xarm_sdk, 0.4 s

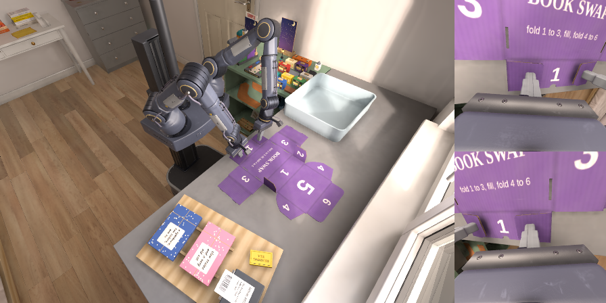R 393 -28 25, 3 25 -97, -13 -96 -25, 0. L 413 126 26, -3 -25 -97, -13 -96 25, 0. Base. Camera 815 -617 953, -41 47 -78, 79 61 -5
right.set_servo_cartesian([393.3, -28.5, 25.1, -165.5, 0.4, -7.6])
right.set_gripper_position(0)
left.set_servo_cartesian([413.4, 126.0, 26.1, 165.3, -0.1, -7.7])
left.set_gripper_position(0)
base.move(0.0, 0.0, 0.0)

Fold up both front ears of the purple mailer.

right.set_servo_cartesian([389.8, -42.6, 56.9, -168.4, -1.3, -7.9])
left.set_servo_cartesian([414.7, 138.1, 53.3, 167.7, 0.0, -7.6])
left.set_gripper_position(1)
base.move(0.0, -0.1, 0.0)
